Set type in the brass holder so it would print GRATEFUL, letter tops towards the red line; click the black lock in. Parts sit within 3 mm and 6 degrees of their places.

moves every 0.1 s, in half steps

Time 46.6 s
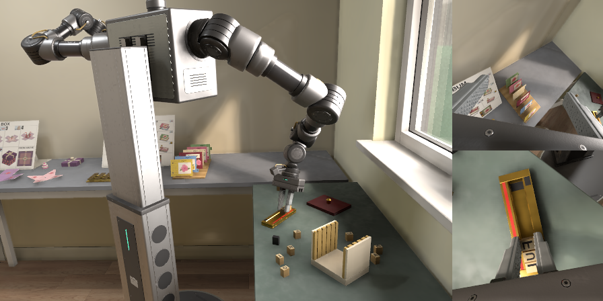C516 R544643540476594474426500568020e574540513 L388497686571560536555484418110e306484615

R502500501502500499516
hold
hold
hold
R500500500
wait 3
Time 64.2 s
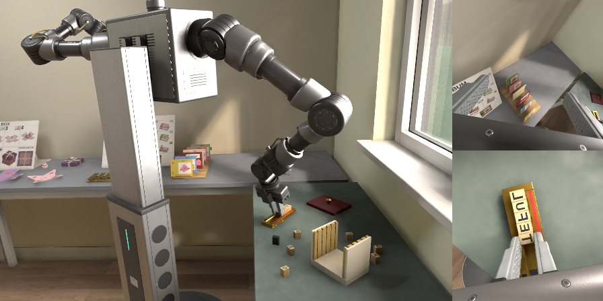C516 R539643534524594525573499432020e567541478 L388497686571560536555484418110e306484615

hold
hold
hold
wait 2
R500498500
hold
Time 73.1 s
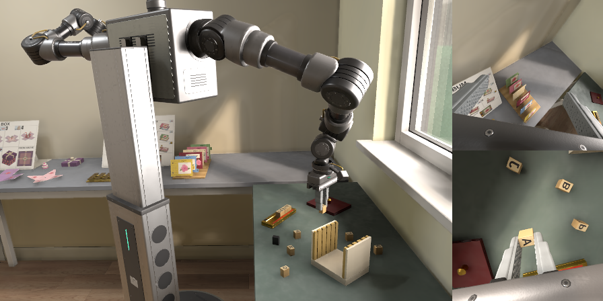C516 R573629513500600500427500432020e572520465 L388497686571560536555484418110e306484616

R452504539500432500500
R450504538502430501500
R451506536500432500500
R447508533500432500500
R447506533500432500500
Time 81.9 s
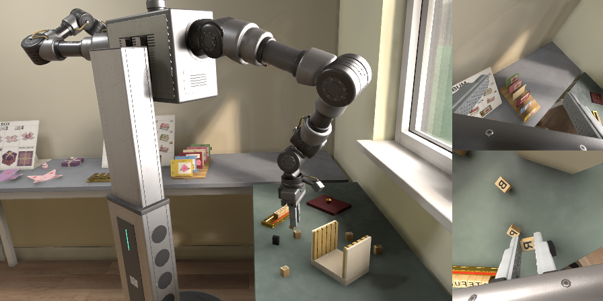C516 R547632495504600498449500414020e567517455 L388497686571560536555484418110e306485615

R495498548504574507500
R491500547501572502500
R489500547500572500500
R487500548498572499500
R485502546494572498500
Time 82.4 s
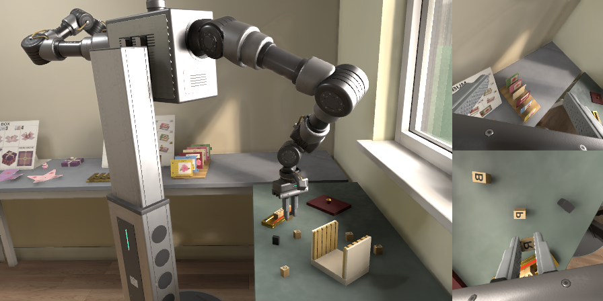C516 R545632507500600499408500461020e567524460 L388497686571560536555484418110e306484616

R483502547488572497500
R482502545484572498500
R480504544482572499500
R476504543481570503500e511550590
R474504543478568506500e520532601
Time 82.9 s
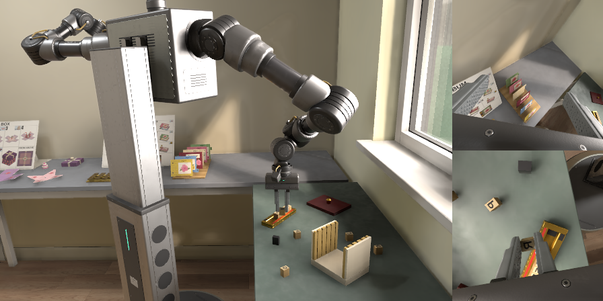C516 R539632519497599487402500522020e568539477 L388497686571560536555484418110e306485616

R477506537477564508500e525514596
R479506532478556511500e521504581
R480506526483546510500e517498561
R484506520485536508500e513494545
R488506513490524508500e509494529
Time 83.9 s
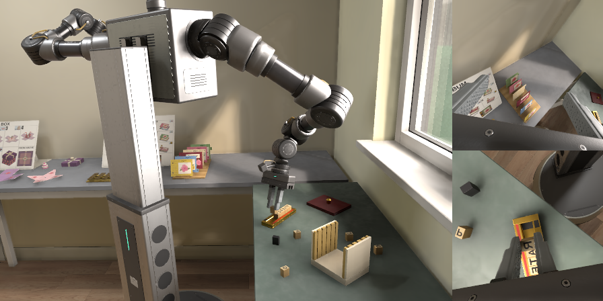C516 R533635528477594475427500568020e573540499 L388497686571560536555484418110e306484615

R500500500
hold
R500506500
R502516501
R502524501
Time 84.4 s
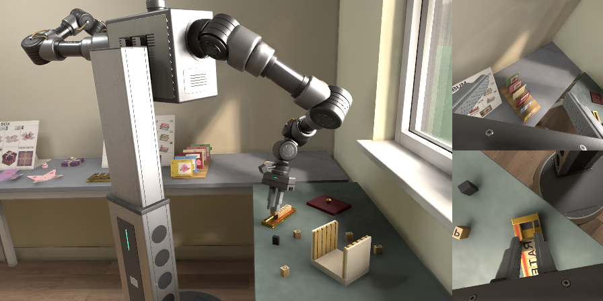C516 R533637528476594474427500568020e573541499 L388497686571560536555484418110e306484615

R504526501
R501524502
R501520502
R501518502
R503514503
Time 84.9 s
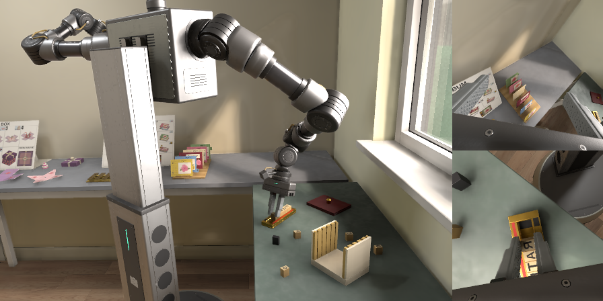C516 R534642528476594475427500568020e571543500 L388497686571560536555484418110e306484615

R501510502
hold
hold
R500500500500500500516
hold
hold
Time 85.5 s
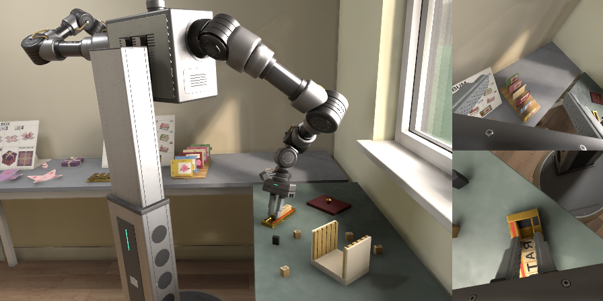C516 R534643529476594475427500568026e571544501 L388497686571560536555484418110e306484615

hold
hold
hold
R502484499
R503468497500498500500
R512450487500492500500
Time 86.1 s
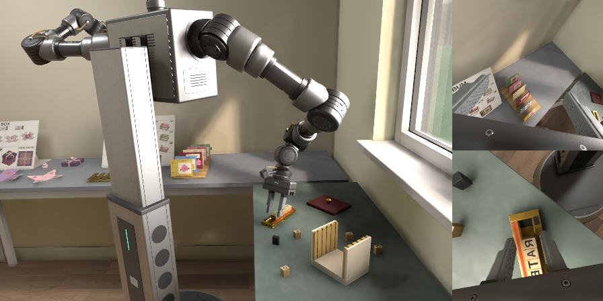C516 R534640528477594475426500568036e572542500 L388497686571560536555484418110e306484615

R523440471500482500500e529452483
R540432447500468500500e543426481
R547430428500458500500e541416470
R547434411500452500500e534416458
R541442403500452500500e518428441
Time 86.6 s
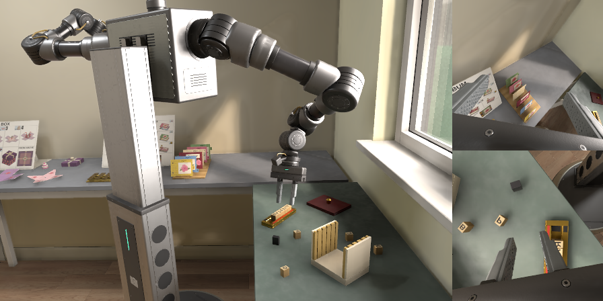C516 R544624514485594470410500544036e581525493 L388497686571560536555484418110e306484615

R531452396500452500500e504442426
R521456392498450499500
R510462389498450499500
R500468388500452500500
R486476384500452500500
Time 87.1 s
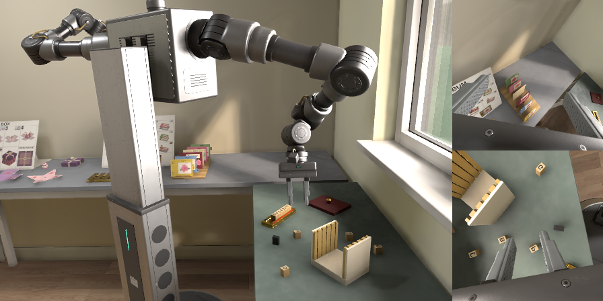C516 R548613487499594466400500503036e579512471 L388497686571560536555484418110e306484615

R475486387500452500500
R464496397500454500500
R456504405500458500500
R454516419499462502500
R458528433500468500500
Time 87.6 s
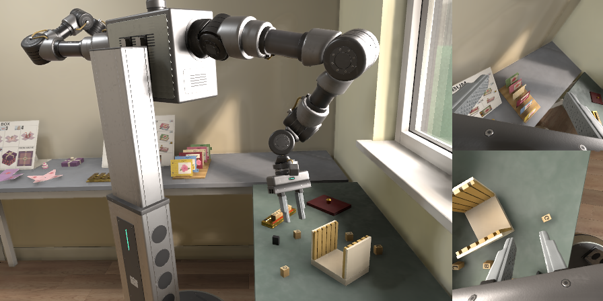C516 R539613462512594468406500465036e569502452 L388497686571560536555484418110e306484616

R461538446502472501500
R469554454500478500500e482542491
R477574471502482501500e482570503
R485580486e484576512
R493572496
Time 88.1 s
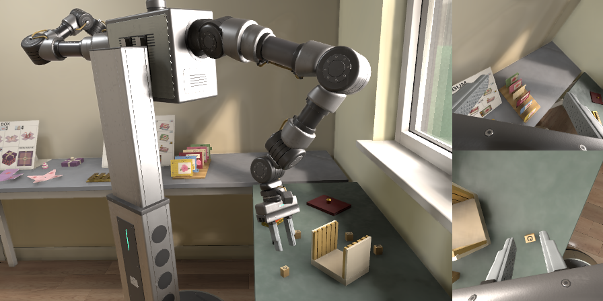C516 R532628451517594470414500449036e565513451 L388497686571560536555484418110e306484615

R499550502
R499534504500500500500
R499516502
R499506502
hold
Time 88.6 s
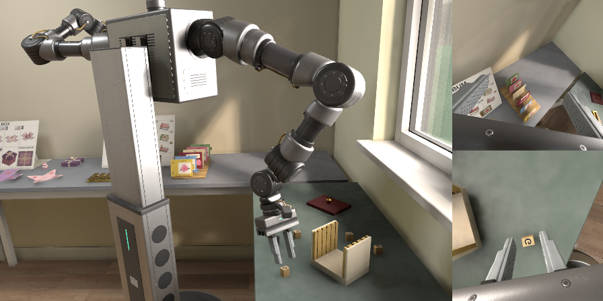C516 R532636452517594470414500449036e564520453 L388497686571560536555484418110e306484615

hold
hold
R502514501
R502526501500498500500
R501534502
R502532501
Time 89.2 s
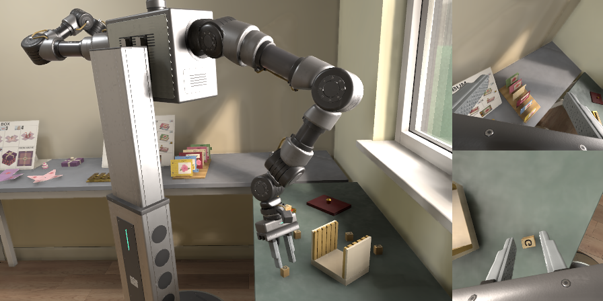C516 R532640452518594471414500448036e563523454 L388497686571560536555484418110e306484615

R499528502
R500518500
R500510500
hold
hold
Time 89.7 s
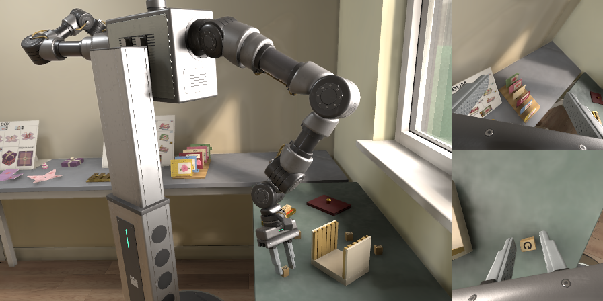C516 R532644452518594471414500448036e562527455 L388497686571560536555484418110e306484615

hold
R502500501500500500464
hold
hold
hold
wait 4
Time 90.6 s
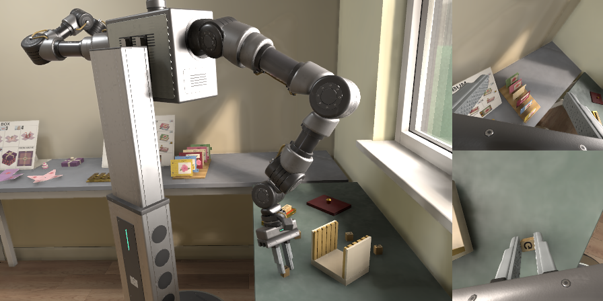C516 R533644452518594471414500448020e562527455 L388497686571560536555484418110e306484615

R500484500
R500466500
R500440500
R500420500
R500398500
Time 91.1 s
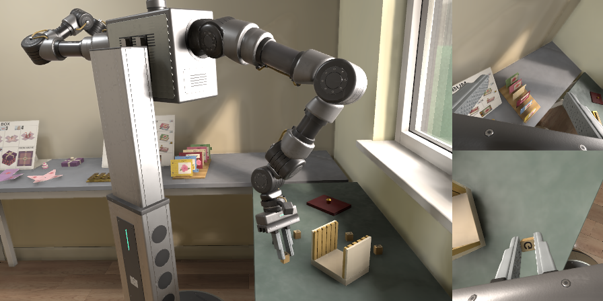C516 R533631452518594471414500449020e564518452 L388497686571560536555484418110e306484615

R503386505500502500500
R512398518500508500500
R524420534500516500500
R530438543500520500500
R533460546500524500500
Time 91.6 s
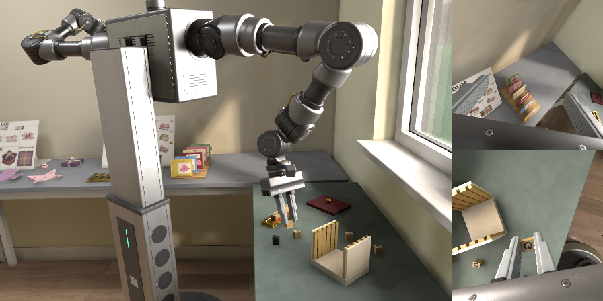C516 R537609459514594470409500458020e566497447 L388497686571560536555484418110e306484615

R532480550500526500500
R533492553498526499500
R531498560498528499500
R534508582498538499500
R530518602498548499500e540570588
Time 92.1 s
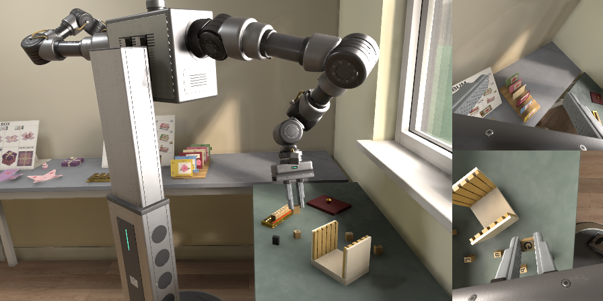C516 R544608476505594467401500485020e572506456 L388497686571560536555484418110e306484615

R521528614498552499500e545564608
R509536619498552499500e546552620
R493542614498552499500e539542621
R482548611500554500500e526540611
R469552606500554500500
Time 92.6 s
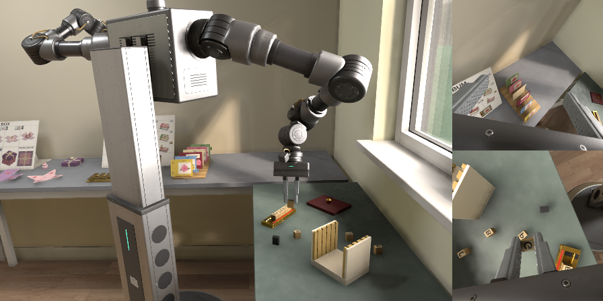C516 R544618504490594467405500530020e581519485 L388497686571561536555484418110e306484615

R461556597500552500500
R454556583502548501500
R454554570502544501500
R459546553502536501500
R469536537501526498500
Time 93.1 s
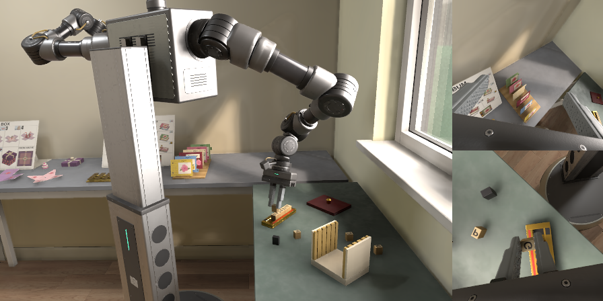C516 R533631523478594473422500563020e578532500 L388497686571561536555484418110e306484615

R477526523501518498500
R486518513502510501500
R495508505502504501500
hold
R500500500500500500500
hold
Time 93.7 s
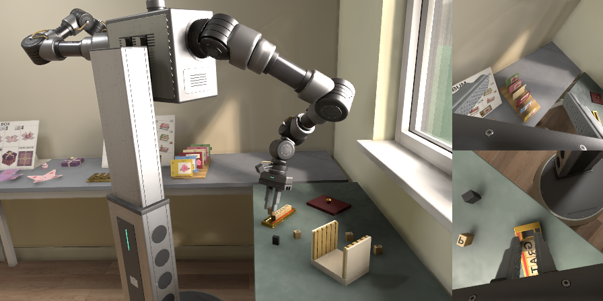C516 R531635525477594475427500568020e576536501 L388497686571560536555484418110e306484616

R500500500
R502508501
R504518501
R504526501
R502526501
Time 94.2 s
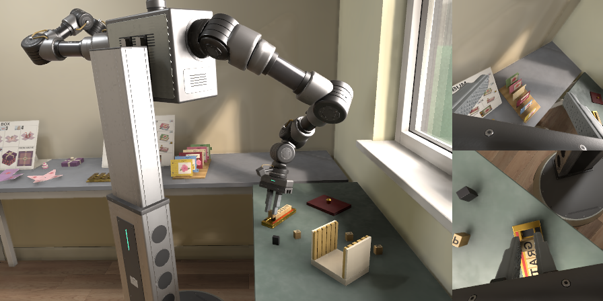C516 R531638525477594475427500568020e576537502 L388497686571560536555484418110e306484615

R502524501
R501520502
R501516502
R501514502
hold
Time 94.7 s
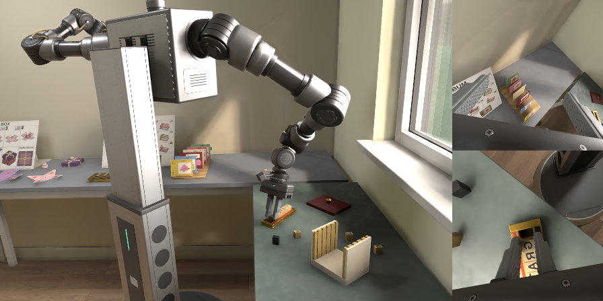C516 R531643526477594475427500568020e574540503 L388497686571560536555484418110e306484615

hold
R502500501
hold
hold
R500500500500500500516
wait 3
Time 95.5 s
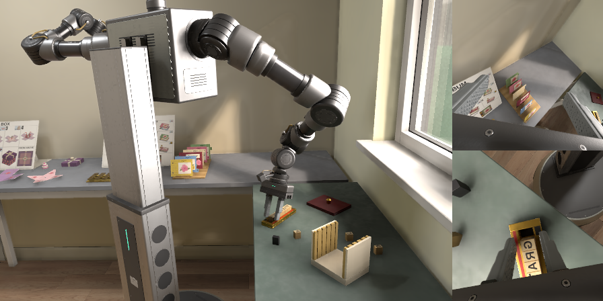C516 R532643526477594475427500568036e574540503 L388497686571560536555484418110e306484615

hold
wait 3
R501486498
R502470494
R509460475495494503500
R514458448489488509500
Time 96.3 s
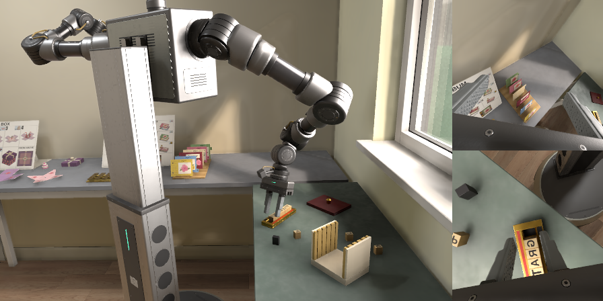C516 R532638524477594474426500567036e575537501 L388497686571560536555484418110e306484615

R518464414484480514500
R509474391479474517500
R498488387477472516500
R487496397477474515500
R479502418480478511500
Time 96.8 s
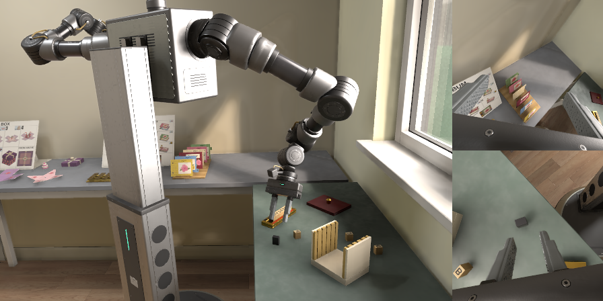C516 R534633502473585455415500552036e577534495 L388497686571560536555484418110e306484615

R477506440485484508500e494514515
R481510462490490506500e498510522
R489512478493494502500e499508520
Re499506512
R499504498
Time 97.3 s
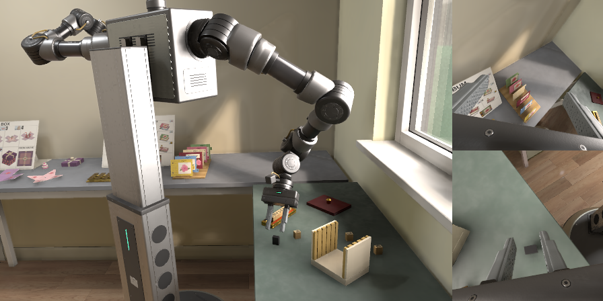C516 R530635490474579444409500542036e575537498 L388497686571560536555484418110e306484615

hold
R500500500
hold
R502506501
R502520501500498500500
R501530502
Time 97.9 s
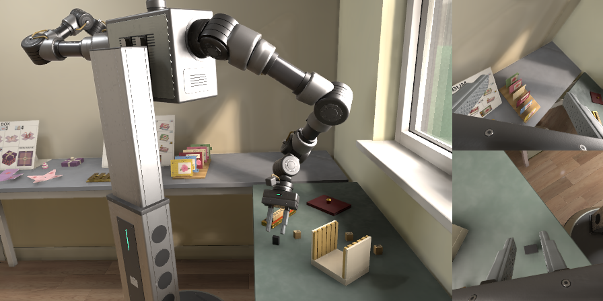C516 R530637490474579444409500542036e575538499 L388497686571560536555484418110e306484616

R501534502
R501530502
R500522500
R499514502
hold
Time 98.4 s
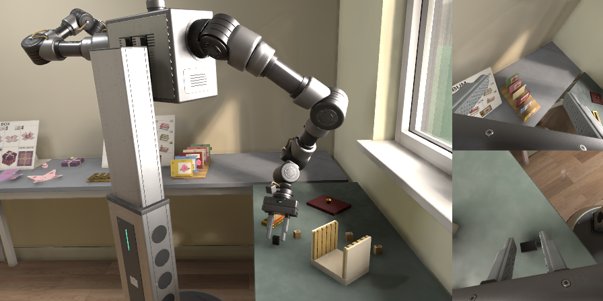C516 R530643490475579444409500542036e573542501 L388497686571560536555484418110e306484616

R500502500
hold
hold
R500500500500498500464
hold
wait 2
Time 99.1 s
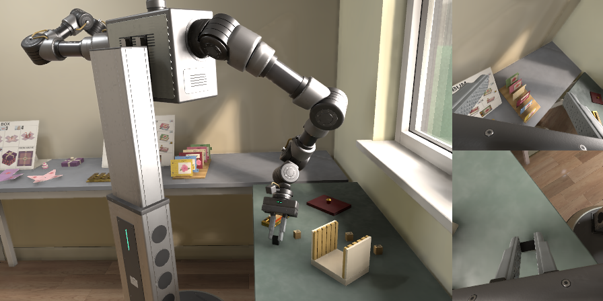C516 R530643490475579444409500541020e572542501 L388497686571560536555484418110e306484616

hold
hold
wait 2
R500486500
R501472502500502500500
R507460519500506500500
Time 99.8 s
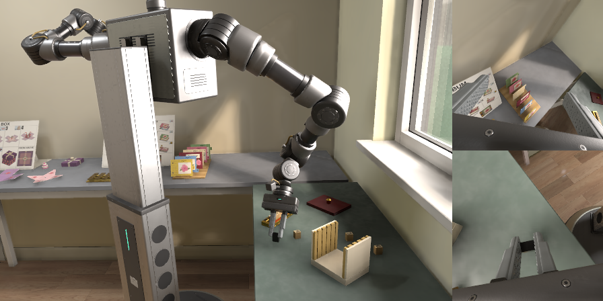C516 R530640491475579444409500542020e573540500 L388497686571560536555484418110e306484615

R510456540500512500500
R512460570500520500500
R510470592499526502500e518476547
R499482601499528502500e514482562
R491490595500528500500e507492556
